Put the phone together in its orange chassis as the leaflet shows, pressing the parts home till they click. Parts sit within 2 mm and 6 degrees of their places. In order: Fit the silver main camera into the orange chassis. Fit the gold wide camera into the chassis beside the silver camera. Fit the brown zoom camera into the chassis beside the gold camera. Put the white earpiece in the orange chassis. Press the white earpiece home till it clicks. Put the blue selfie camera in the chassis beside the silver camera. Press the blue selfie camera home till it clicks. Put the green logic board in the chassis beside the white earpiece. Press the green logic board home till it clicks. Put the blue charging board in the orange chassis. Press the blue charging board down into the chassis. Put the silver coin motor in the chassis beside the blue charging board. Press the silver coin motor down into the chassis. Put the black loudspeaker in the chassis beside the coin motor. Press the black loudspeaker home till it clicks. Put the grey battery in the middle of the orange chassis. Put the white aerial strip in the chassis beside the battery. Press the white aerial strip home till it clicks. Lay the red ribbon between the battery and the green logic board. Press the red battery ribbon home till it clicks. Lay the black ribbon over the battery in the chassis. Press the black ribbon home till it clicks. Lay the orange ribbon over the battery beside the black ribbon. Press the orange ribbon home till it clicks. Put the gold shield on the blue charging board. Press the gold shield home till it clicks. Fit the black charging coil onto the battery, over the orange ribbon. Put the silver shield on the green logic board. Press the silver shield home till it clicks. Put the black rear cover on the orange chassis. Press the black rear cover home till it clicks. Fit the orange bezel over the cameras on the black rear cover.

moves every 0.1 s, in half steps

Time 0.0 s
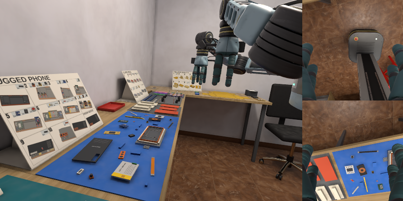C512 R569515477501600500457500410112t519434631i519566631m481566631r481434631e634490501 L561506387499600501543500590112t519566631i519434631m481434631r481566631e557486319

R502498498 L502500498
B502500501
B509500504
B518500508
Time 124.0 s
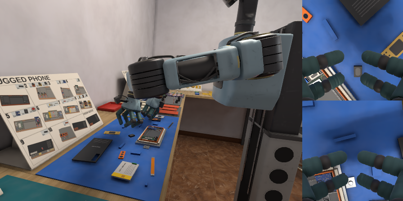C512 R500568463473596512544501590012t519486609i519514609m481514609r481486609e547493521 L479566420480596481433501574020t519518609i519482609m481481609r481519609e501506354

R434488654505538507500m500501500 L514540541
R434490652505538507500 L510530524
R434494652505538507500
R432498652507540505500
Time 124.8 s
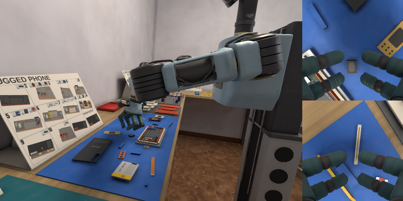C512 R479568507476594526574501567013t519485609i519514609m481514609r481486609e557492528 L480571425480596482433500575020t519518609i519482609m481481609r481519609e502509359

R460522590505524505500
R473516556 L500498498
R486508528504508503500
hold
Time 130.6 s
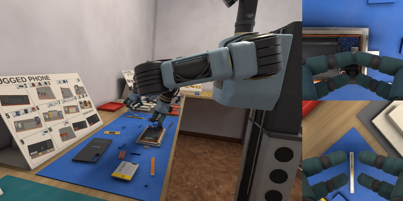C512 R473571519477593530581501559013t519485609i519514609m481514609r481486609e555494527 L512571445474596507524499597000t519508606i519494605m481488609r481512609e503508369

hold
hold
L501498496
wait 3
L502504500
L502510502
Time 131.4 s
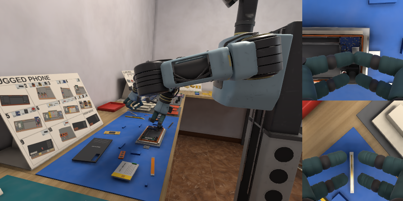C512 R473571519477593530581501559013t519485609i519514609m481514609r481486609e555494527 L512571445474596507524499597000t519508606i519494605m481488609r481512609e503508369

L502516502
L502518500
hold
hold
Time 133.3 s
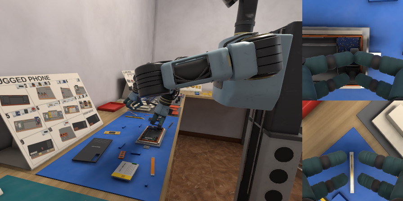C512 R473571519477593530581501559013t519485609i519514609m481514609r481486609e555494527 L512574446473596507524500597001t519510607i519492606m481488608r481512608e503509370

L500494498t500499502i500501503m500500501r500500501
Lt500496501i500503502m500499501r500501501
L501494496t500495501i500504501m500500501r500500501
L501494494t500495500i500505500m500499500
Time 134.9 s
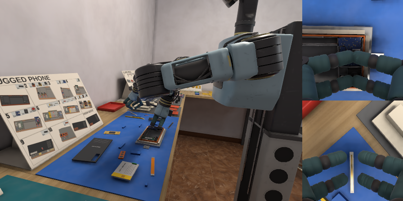C512 R473571519477593530581501559013t519485609i519514609m481514609r481486609e555494527 L512575445473596507523500597000t519506608i519495608m481494605r481506605e503510370

hold
L502496498
L501488496
L495472483t500500499i500502497m500499501r500502501
L486458459t500511501i500490500m500489503r500511503
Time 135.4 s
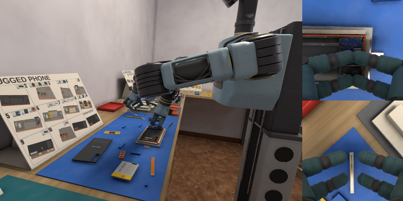C512 R473571519477593530581501559013t519485609i519514609m481514609r481486609e555494527 L512573444473596507523500597000t519507608i519495608m481494606r481507606e503509369

L472448425500502500500t500514501i500481501m500482503r500518503
L459446394t500506501i500492501m500494502r500506502
L450452368500502500500t500512501i500486501m500488502r500512502
L443458351500502500500t500520510i500479511m500480511r500520511
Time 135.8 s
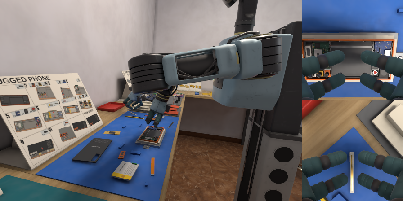C512 R473571519477593530581501559013t519485609i519514609m481514609r481486609e555494527 L505565428473596508524499597024t519520610i519480609m481480609r481520610e500504354

L441468342t500522514i500478514m500478514r500521514
L440474338498502500500m500483513r500517513
L440484336498502500500t500507506i500492506
L440490336498502500500i500497503m500497503r500503503
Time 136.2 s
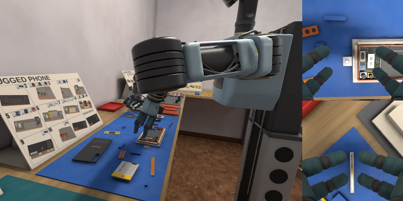C512 R473571519477593530581501559013t519485609i519514609m481514609r481486609e555494527 L496562404473596509526499597063t519540623i519461623m481461623r481540624e505499327

L442498334498502500500
L444502336498502500500
L446508345498502500500
L450512360498502500500
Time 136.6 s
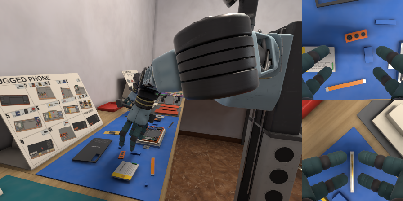C512 R473571519477593530581501559013t519485609i519514609m481514609r481486609e555494527 L487562379474596509527499596064t519540624i519460624m481460624r481540624e521496304

L456516381498502500500
L464518403
L478514437
L488508465
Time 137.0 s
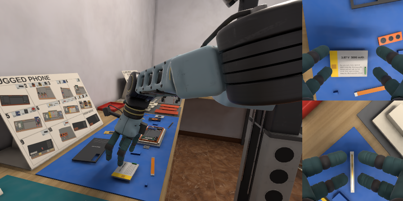C512 R473571519477593530581501559013t519485609i519514609m481514609r481486609e555494527 L482565364474596509528499596064t519540624i519460624m481460624r481540624e533494296

hold
hold
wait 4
L502500502
hold
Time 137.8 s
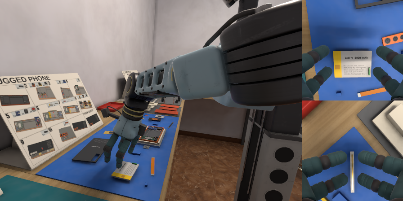C512 R473571519477593530581501559013t519485609i519514609m481514609r481486609e555494527 L482565363474596508528499596064t519540624i519460624m481460624r481540624e534494295

hold
hold
L502512500
L502526500500498500500
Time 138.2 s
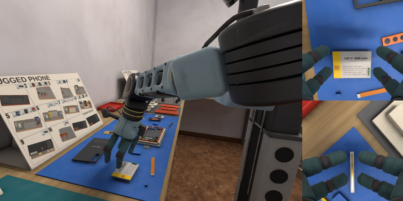C512 R473571519477593530581501559013t519485609i519514609m481514609r481486609e555494527 L482566363474596508528499596064t519540624i519460624m481460624r481540624e533494296

L500538498
L500538498
L502532498
L502522500
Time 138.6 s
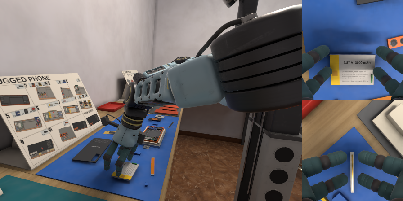C512 R473571519477593530581501559013t519485609i519514609m481514609r481486609e555494527 L481572363474596508527499596064t519540624i519460624m481460624r481540624e532496296

L502516500
L502514500t500499498i500501498m500501498r500499498
L502512498t500496499i500506499m500506499r500494499
L502512498t500492499i500512498m500512498r500488498
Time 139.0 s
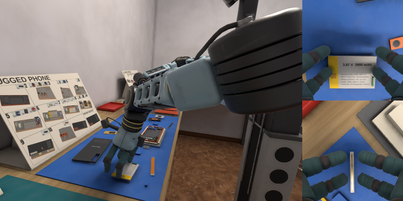C512 R473571519477593530581501559013t519485609i519514609m481514609r481486609e555494527 L481574363474596508527499596059t519538622i519463623m481461623r481539623e532497297

L502512498t500487497i500519495m500520495r500480495e493498505
L502514500t500488497i500517495m500521495r500480495
Lt500491497i500515495m500523494r500478494
L502516498t500494498m500525493r500477493
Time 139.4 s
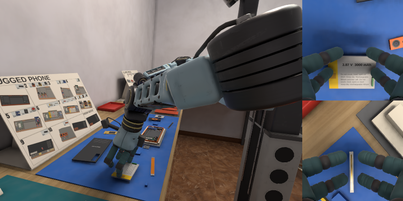C512 R473571519477593530581501559013t519485609i519514609m481514609r481486609e554494527 L481574363474596508527500596030t519525620i519480619m481462622r481536622e531496297

Lt500497499r500476493
L502514498t500506495i500487497m500509491r500493491
L502508498m500510489r500492489
L502498498m500512488r500491488
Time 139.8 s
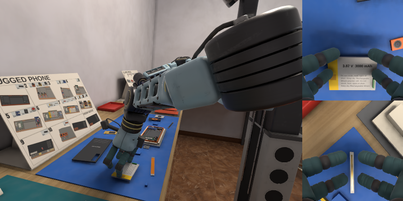C512 R473571519477593530581501559013t519485609i519514609m481514609r481486609e554495527 L481575363475596507527500596039t519528615i519474616m481462619r481537619e531496297

L504484499i500494498m500512489r500489489
L504474499m500513488r500488488
L502466500m500515486r500487487
L502466500m500516485r500486486
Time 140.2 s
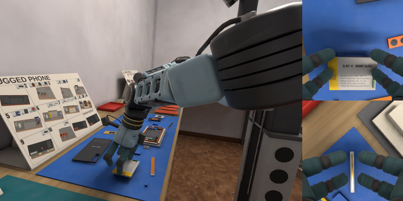C512 R473571519477592530581501559013t519485609i519514609m481514609r481486609e555494527 L482571363474596508527499596044t519530614i519470614m481463619r481537619e532495296

L500474500r500485485
hold
hold
hold
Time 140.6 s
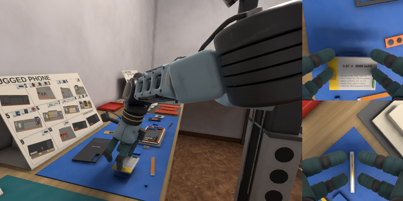C512 R473571519477593530581501559013t519485609i519514609m481514609r481486609e555494527 L481569363474596508527499596044t519530614i519470614m481463619r481537619e532495296

hold
L509490518
L517482540
L527478570
L535478592500498500500
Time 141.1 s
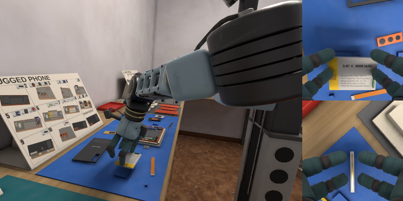C512 R473571519477592530581501559013t519485609i519514609m481514609r481486609e555494527 L483567366474596508527499596044t519530614i519470614m481463619r481537619e530495298

L540482612e422510564
L544484622e413508583
Re494492497 L546488629m500517485r500484485
L546492631
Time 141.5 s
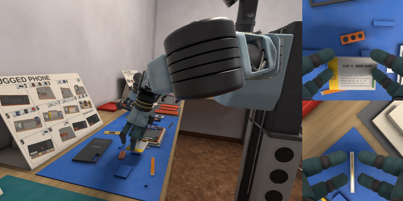C512 R473571519477593530581501559013t519485609i519514609m481514609r481486609e555494527 L489564386474596507526500597044t519530614i519470614m481463619r481537619e517496309

L548496631
L548500630502498500500
L548504630
L549508628
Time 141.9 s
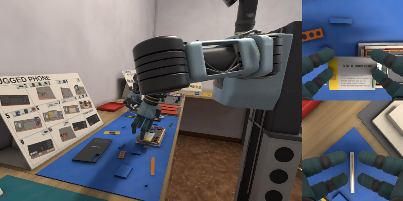C512 R473571519477592530581501559013t519485609i519514609m481514609r481486609e554493527 L495564407474596507525500597044t519530614i519470614m481463619r481537619e505500328

L546512621
L543514612
L537518595
L530520575502500500500
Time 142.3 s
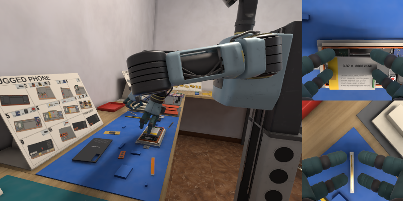C512 R473571519477593530581501559013t519485609i519514609m481514609r481486609e554493527 L501566423474596507525500597044t519530614i519470614m481463619r481537619e501504347

L519516549r500483485
hold
Lm500518485
hold
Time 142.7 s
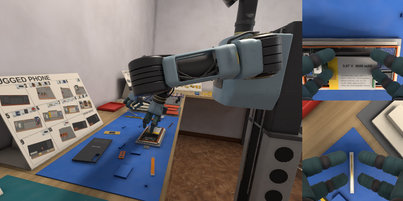C512 R473571519477593530581501559013t519485609i519514609m481514609r481486609e554493527 L504569432474596507525499597044t519530614i519470614m481463619r481537619e501506354

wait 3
L501498496
hold
hold
L501500496
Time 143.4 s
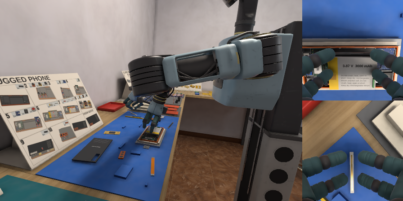C512 R473571519477593530581501559013t519485609i519514609m481514609r481486609e554493527 L504569431474596508525499597044t519530614i519470614m481463619r481537619e501506354

Lr500482485
hold
Lm500519485
hold
L502502498
L502508498500498500500
L502516498
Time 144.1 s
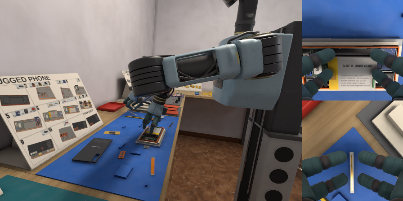C512 R473571519477593530581501559013t519485609i519514609m481514609r481486609e554493527 L504570431474596507524499597044t519530614i519470614m481463619r481537619e501506354

L502522498
L503520496
hold
L502506498
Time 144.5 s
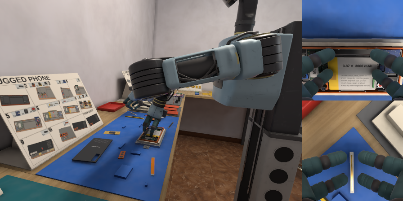C512 R473571519477593530581501559013t519485609i519514609m481514609r481486609e554493527 L504572431474596507524499597044t519530614i519470614m481463619r481537619e501507354

hold
Lr500481485
hold
hold
L500502498m500520484
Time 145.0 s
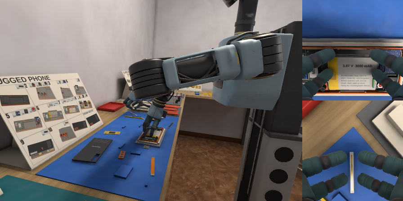C512 R473571519477593530581501559013t519485609i519514609m481514609r481486609e554493527 L504573431474596507524499597044t519530614i519470614m481463619r481537619e501507354

L500504498
hold
hold
hold
L500500498t500507506i500491509m500514497r500487497
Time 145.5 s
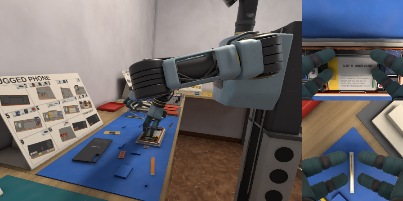C512 R473571519477593530581501559013t519485609i519514609m481514609r481486609e554493527 L504573431474596507524500597044t519530614i519470614m481463619r481537619e501508354

L500496498t500516516i500485517m500509510r500492510
L503488496t500515515i500486515m500508512r500493512
L505482495t500510510i500489510m500507513r500494513
L503480494t500505504i500494504m500501510r500500510
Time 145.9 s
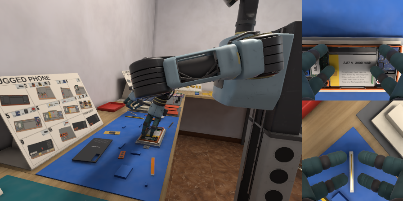C512 R473571519477592530581501559013t519485609i519514609m481514609r481486609e554493527 L504571431474596507524499597075t519546630i519455630m481464629r481536629e501507354

L503478493500502502500t500498498i500503496m500500502r500501502
L503472476500516502500t500486487i500515485m500493500r500506500
L504468456502534502500t500485485i500515485m500492498r500507498
L505470422502556502500t500485484i500515484r500506498
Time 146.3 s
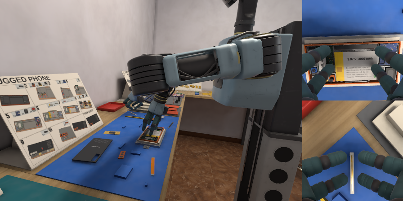C512 R473571519477593530581501559013t519485609i519514609m481514609r481486609e554493527 L505567429474596509531499595055t519535621i519464621m481460632r481540632e500504350

L504476393502576502500t500490489i500510489m500496499
L505484369502590502500t500491492i500509492
L506494354500600502500t500492496i500508495
L507502349502604502500t500490499i500509498
